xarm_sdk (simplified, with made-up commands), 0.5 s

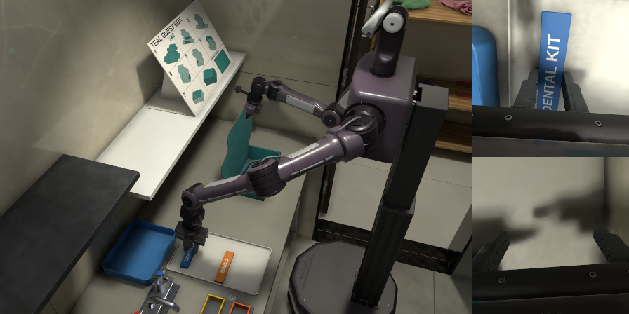R 612 -269 101, 27 3 -96, 2 -100 -3, 110. L 564 442 22, 12 1 -99, -99 -11 -12, 30. Base. Camera 52 1225 1276, 29 -69 -66, -93 -37 -2
right.set_servo_cartesian([611.7, -269.5, 101.1, -178.2, -15.7, 0.6])
right.set_gripper_position(848)
left.set_servo_cartesian([563.7, 442.4, 22.3, -173.1, 0.0, -83.8])
left.set_gripper_position(228)
base.move(0.0, 0.0, 0.0)

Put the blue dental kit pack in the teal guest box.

right.set_servo_cartesian([611.7, -269.4, 101.0, -178.2, -15.6, 0.6])
left.set_servo_cartesian([538.6, 383.0, 73.0, -172.5, 0.2, -84.8])
left.set_gripper_position(204)
base.move(0.0, -0.1, 0.0)
